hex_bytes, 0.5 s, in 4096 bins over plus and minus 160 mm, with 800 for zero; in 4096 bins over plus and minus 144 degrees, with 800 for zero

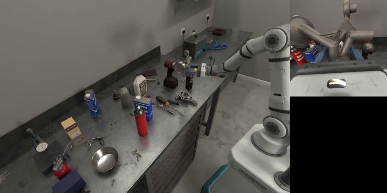R 226 579 952, -95 2 31, 31 5 95, 72. Base. Camera 853, -6 64 77, 100 10 0

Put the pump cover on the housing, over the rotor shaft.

6858117FF8008008006C5800800800
